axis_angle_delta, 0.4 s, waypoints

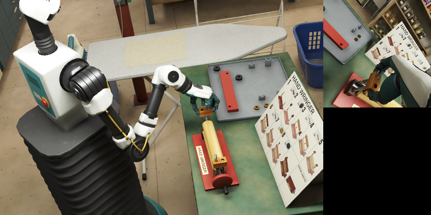R 378 -357 169, -4 -19 -98, 81 -58 8, 45, tips 15 13 124, 23 73 125, 6 73 125, -10 43 56, -22 42 51. Base. Camera -482 -1218 1291, 45 60 -66, 71 -69 -14

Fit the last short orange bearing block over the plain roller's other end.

position: 0.0 0.0 -0.8; gripper: 3.0; thumb: 0.2 2.2 -0.3; index: -0.1 -1.0 -0.2; middle: 0.0 -1.1 -0.3; ring: 0.0 0.0 0.0; little: 0.0 0.0 0.0
base: 0.0 0.0 0.0
